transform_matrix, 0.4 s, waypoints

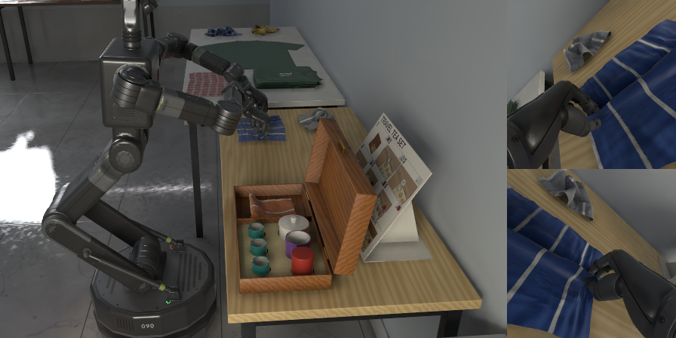R 467 157 16, 1 0 -100, 100 -4 1, 0, tips 19 50 119, 25 59 126, 5 51 124, -10 43 56, -22 42 51. L 476 374 16, 0 0 -100, -100 5 0, 5, tips 15 -30 125, 25 -49 125, 7 -52 126, -10 -40 66, -21 -39 60. Base. Camera 316 -1826 870, 5 89 -45, 100 -7 -1
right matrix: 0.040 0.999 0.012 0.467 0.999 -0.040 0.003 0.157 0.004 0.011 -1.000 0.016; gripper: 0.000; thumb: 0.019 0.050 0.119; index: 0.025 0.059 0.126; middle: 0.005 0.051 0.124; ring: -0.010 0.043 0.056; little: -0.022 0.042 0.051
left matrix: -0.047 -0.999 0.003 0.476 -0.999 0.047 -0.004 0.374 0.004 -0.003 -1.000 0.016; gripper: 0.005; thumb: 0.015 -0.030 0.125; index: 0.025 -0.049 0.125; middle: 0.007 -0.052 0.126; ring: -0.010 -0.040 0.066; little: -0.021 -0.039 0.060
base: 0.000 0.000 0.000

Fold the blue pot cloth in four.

right matrix: 0.042 0.999 0.003 0.467 0.999 -0.041 -0.002 0.156 -0.002 0.003 -1.000 0.011; thumb: 0.021 0.074 0.105; index: 0.019 0.034 0.115; middle: 0.004 0.035 0.114; ring: -0.011 0.043 0.056; little: -0.021 0.041 0.051
left matrix: -0.047 -0.999 0.000 0.475 -0.999 0.047 -0.003 0.375 0.003 -0.001 -1.000 0.010; gripper: 0.000; thumb: 0.020 -0.071 0.106; index: 0.018 -0.031 0.117; middle: 0.005 -0.034 0.115; ring: -0.010 -0.040 0.063; little: -0.021 -0.039 0.058
